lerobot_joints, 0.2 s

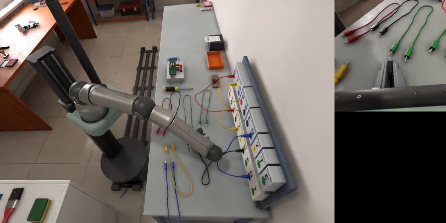R joints -7 79 -1 46 29 103 28, 569 165 816, -73 38 -57, 46 89 0, 11. Torso joints 532. Base. Camera 809 -284 1710, -39 48 -79, 84 53 -10
{"j1.pos": -6.9, "j2.pos": 78.8, "j3.pos": -0.7, "j4.pos": 46.3, "j5.pos": 28.7, "j6.pos": 103.3, "j7.pos": 28.0, "grip.pos": 10, "t1.pos": 531.8, "forward.pos": 0.0, "left.pos": 0.0, "turn_left.pos": 0.0}

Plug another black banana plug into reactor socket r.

{"j1.pos": -6.9, "j2.pos": 78.8, "j3.pos": -0.7, "j4.pos": 46.3, "j5.pos": 28.7, "j6.pos": 103.3, "j7.pos": 28.0, "grip.pos": 0, "t1.pos": 531.8, "forward.pos": 0.0, "left.pos": 0.1, "turn_left.pos": 0.0}
